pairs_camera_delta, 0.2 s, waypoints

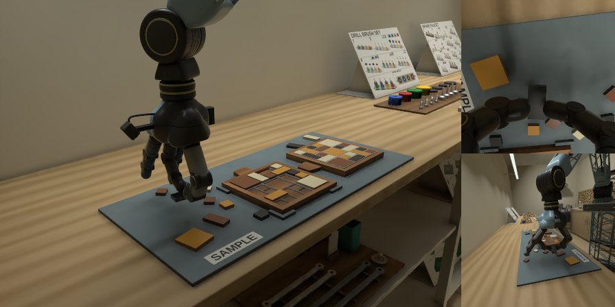R -83 71 715, 2 94 35, -54 -29 79, 14, tips 0 -22 158, 30 116 164, 0 16 160, -30 116 164. Camera 376, -3 -94 -35

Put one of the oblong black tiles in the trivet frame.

position x=+37 y=-15 z=+38 rotation rx=+0.0 ry=-1.6 rz=-1.4 grip=-14 thumb thumb_x=+0 thumb_y=+2 thumb_z=-1 index index_x=+0 index_y=+0 index_z=+0 middle middle_x=+0 middle_y=-3 middle_z=-1 ring ring_x=+0 ring_y=+0 ring_z=+0
